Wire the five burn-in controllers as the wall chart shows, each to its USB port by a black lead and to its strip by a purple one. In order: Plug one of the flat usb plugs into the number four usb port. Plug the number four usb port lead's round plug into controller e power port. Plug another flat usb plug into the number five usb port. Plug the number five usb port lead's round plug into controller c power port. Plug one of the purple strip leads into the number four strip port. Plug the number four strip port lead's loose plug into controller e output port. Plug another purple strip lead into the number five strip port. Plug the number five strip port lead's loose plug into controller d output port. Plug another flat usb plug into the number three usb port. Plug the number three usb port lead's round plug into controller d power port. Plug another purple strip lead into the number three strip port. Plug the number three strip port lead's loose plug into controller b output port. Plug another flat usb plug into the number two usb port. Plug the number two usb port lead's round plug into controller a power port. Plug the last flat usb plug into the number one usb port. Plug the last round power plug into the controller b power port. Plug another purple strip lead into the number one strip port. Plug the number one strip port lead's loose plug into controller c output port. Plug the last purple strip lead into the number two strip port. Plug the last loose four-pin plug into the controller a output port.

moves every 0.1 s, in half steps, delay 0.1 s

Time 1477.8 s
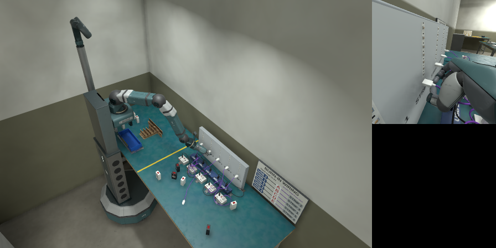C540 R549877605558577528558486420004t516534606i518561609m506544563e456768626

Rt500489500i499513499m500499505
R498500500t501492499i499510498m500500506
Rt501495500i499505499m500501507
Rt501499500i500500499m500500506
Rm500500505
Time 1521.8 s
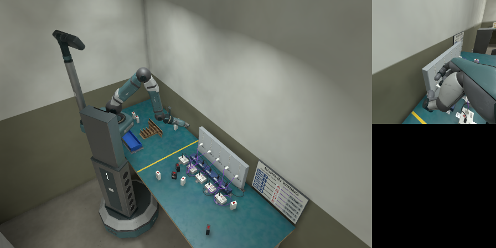C540 R504834642549566557577497437019t517523606i517570608m506544574e434717627

hold
hold
hold
B497500499
B488500495
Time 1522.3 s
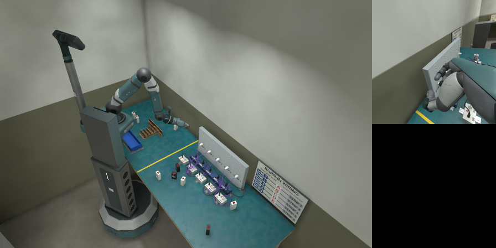C540 R504835643549564559576500435019t517523606i517570608m506544574e434718627

B474500489
B461501484
B450501479
B442501477
R500500500 B437501475
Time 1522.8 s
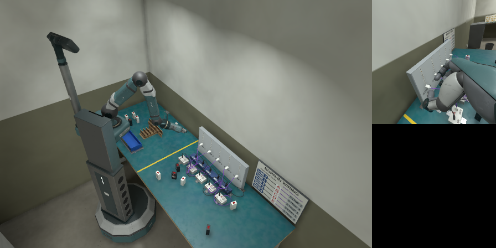C540 R497835620552564556573500432019t517523606i517570608m506544574e425718604

B435502474
B437502474
B442501478
B451501482
R499500504 B462501485
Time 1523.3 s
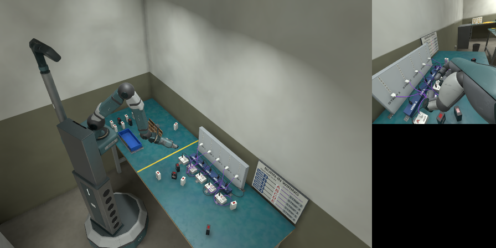C540 R482835580557564551567500425019t517523606i517570608m506544574e410718572

B475500489
B489500496
B502500492
B513500480
R504502501 B522499464
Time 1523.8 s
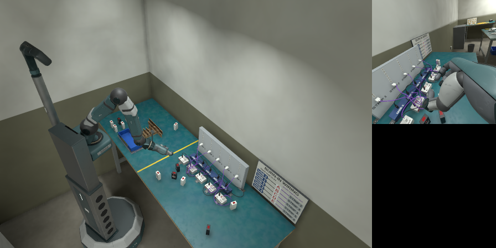C540 R478835569559564549564500423019t517523606i517570608m506544574e407718566

R502500498 B530499449
R502500498 B536498439
B541498431
B544497426
B544497426
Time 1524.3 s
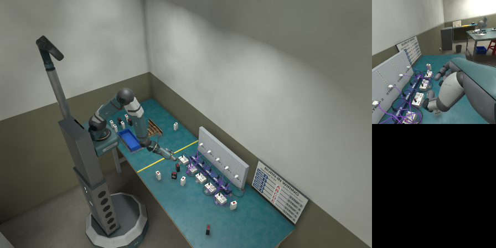C540 R488834555567564537549500413019t517523606i517570608m506544574e417718565

B542497431
R498500498 B537498439
B531498449
B523499462
R498500500 B514500478
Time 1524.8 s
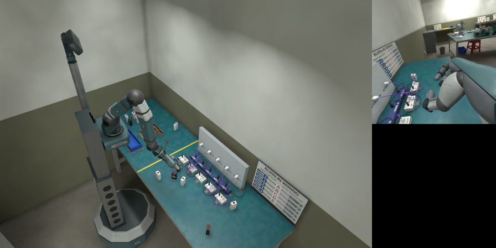C540 R497835533574565519525500403019t517523606i517570608m506544574e432718561

hold
R498498502
hold
hold
hold
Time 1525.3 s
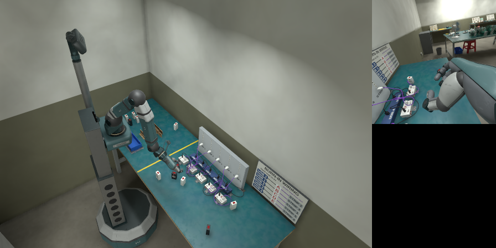C540 R498835532575564518523500403019t517523606i517570608m506544574e433718560

hold
hold
R510502502500498500500i500499500
R524506504500496500500t500506498i501493497m500500499
R544512505500494500500t500503500i500497500m500499500
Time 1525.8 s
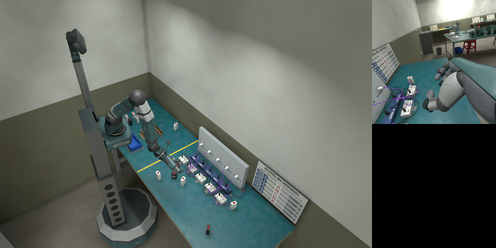C540 R499835532574564518524500403018t517524606i517570608m506544574e434718561

R561516508500492500500t500508498i501493497m500500499
R579520513500490502500t500500501i500501501m500500501
R592524519500488502500t501504498i501494498m500500499
R598524522500486502500t500497501i499503502m500500501
R597524526500486502500
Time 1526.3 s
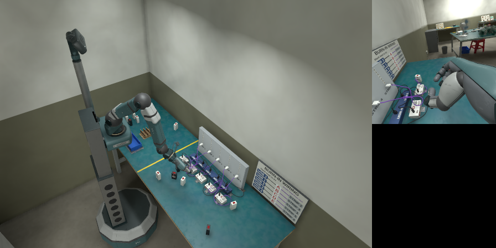C540 R518840535572565525532501405009t518530605i518563606m506543573e443727562

R596524530500488500500
R594524532500488500500
R593524536498488500500
R593524540498488500500
R592524544500488500500
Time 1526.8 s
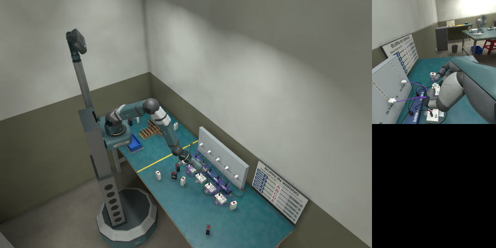C540 R544847544568566533543500410014t517527606i517567608m506543574e454739567

R590522545500488502500
R586524547500488502500
R582526546500490500500
R568532540500492500500
R553538533498492500500
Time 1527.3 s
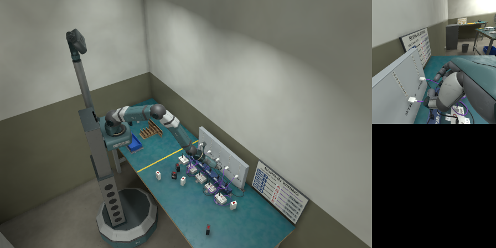C540 R566854556563567539552501415014t517527606i517567608m506543574e462755572

R533548522
R516554511
R506554503500500498500
R502546500
R500534498
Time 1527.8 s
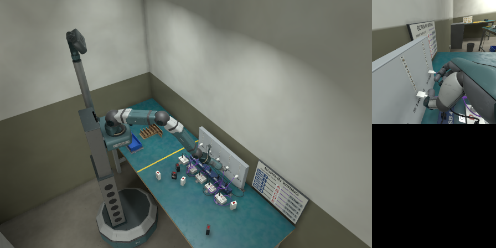C540 R573867560562567541555500417014t517527606i517567608m506543574e466769573

R500520498500500500500
R498510498
hold
hold
hold
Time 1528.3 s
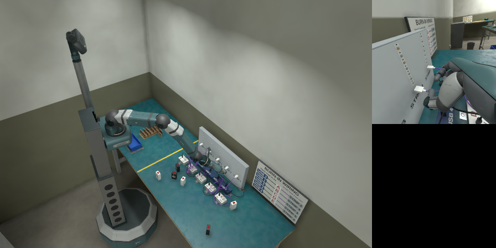C540 R573871560562567541555500417014t517527606i517567608m506543574e466771573

R504502503
R505506505
R509512508500498500500
R513514508
R514516511500498500500
R514516511
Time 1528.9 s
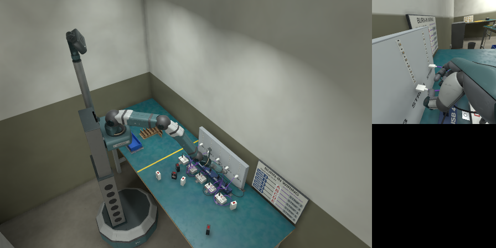C540 R575873562562567542556500417014t517527606i517567608m506543574e466776574

R514516511500498500500
R514516511500498500500
R511512508
R507508505
hold
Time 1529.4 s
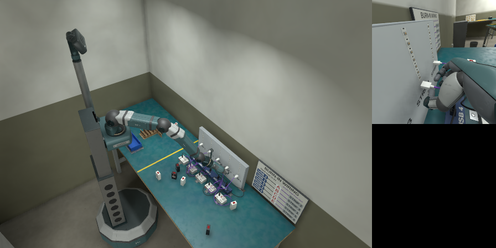C540 R578877564561567543557500418014t517527606i517567608m506543574e467782575

R502502500
hold
hold
Rt500503500i500496500
Rt501505500i501495500
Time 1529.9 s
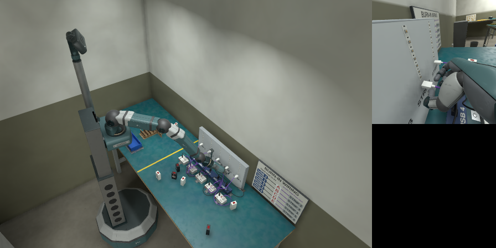C540 R579877564561567543557500418013t517527606i517567608m506543574e467783575

Ri501495500
Rt500503500i500495500
Ri501495500
Rt500496500i501495500
Rt500496500i501495500
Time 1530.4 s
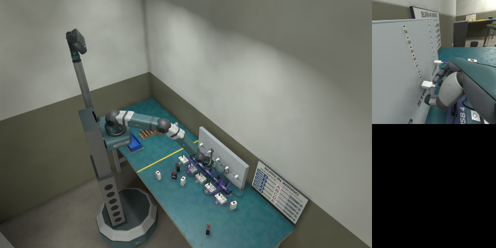C540 R579877564561567543557500418005t517531606i519559608m506543574e467783575

Ri500495500
Rt500503499i500497498
Rt500506498i500497497m500500498
Rt501507498i501496497m500500497
Rt501506498
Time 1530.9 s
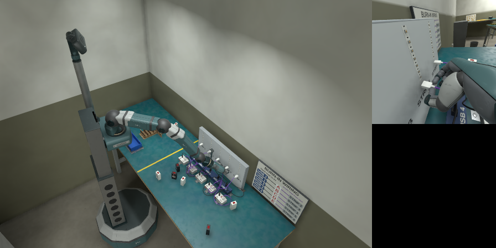C540 R579877564561567543557500418004t518531606i518557608m506543573e467783575

R500500500t500506498i501493497m500500498
Rt501506497i502492496m500500498
Rt501507496i502491495
hold
Rt500507496i501490495
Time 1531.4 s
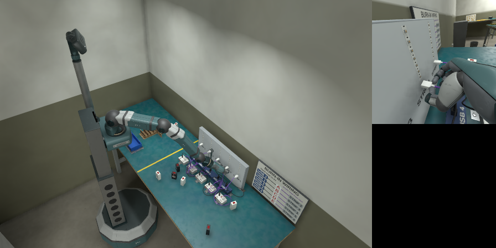C540 R578877564561567543557500418003t518533607i519558609m506543570e467783575

Rt500508495i501489494m500500499
hold
Rt501509495i502488493
hold
Rt502510494i503487492
hold
Rt502512493m500500499
Ri503486491
hold
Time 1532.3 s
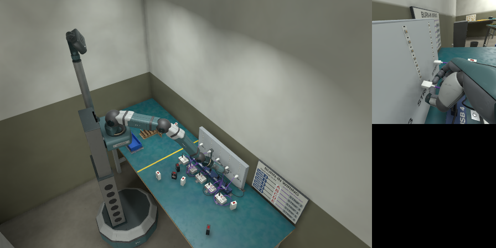C540 R578877564561567543557500418003t518533607i518558609m506543568e467783575

R504500501t501513492i503485490
R506500503
R507500505500498500500t502514492i503484490m500501499
R509500508t502515491i503483489
R511500510
R512500512
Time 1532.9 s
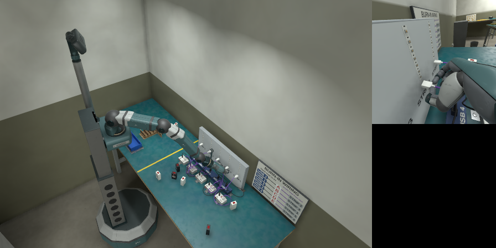C540 R579877564561567543557501418004t517533607i518558609m506544567e467783576

R514500512t502516490i504482488m500500499
R514500514498498500500
Rt503517490i504480487
hold
R511498510t503518489m500500499
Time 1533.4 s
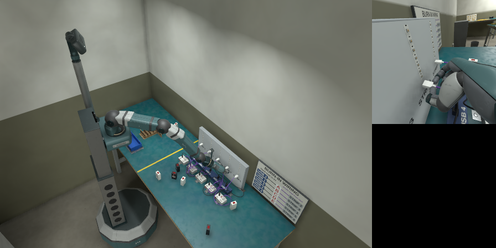C540 R579878565560567543558501418004t516533606i518559609m506544566e467784576

R507498507i504479486
R503498505
R502500502500500500500t504519488i505478485
R502500500
Rt504520487i505477484m500500499
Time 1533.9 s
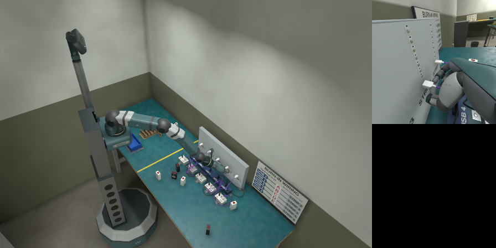C540 R579877565561567543558500418004t516533607i518559609m506544566e467783576

hold
Rt504521486i505476483
hold
R504500501t504522485i505475481
R504498503
R506498503t504523484i505475480m500500499
R506496503
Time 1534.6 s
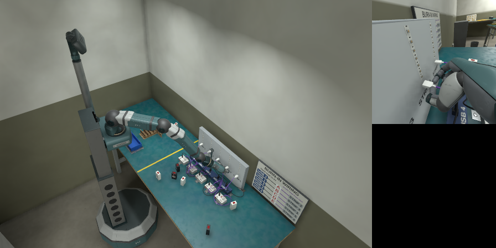C540 R579877565560567543558501418003t516533607i519559609m506544565e467783576

R508496503t504524483i505474479
R509496506
R511498508t505525482i506473478m500501499
R513498508
R514498511
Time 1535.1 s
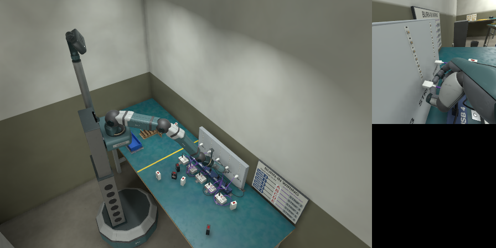C540 R579877565560567543558501418004t516533607i518559609m506545563e467783576

R516498511
R515498509498498498500
R514498511
R513498508
R509498506500500500500
